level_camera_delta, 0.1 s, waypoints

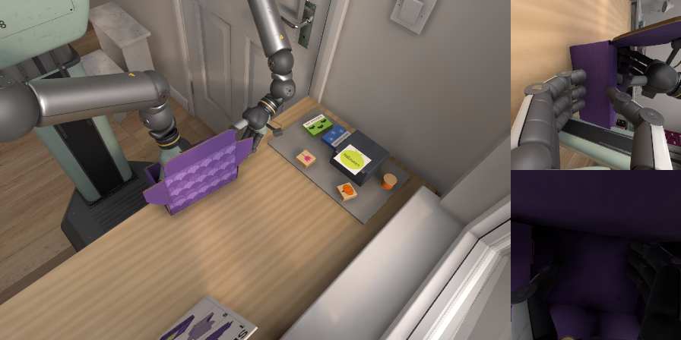R -143 796 489, 25 94 -22, -66 0 -75, 89, tips 0 -54 145, 23 52 146, 0 53 147, -23 52 146. L -30 775 597, -62 41 -67, -44 -89 -14, 27, tips 0 23 145, 23 -21 147, 0 -21 147, -23 -22 147. Base. Camera 1608, 4 83 56, 100 -5 0

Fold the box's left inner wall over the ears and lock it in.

R509499490500498499501t500500500i500500500m500500500r500500500 L500503500499500500484t500494498i500500500m500500500r500500500 B500500500
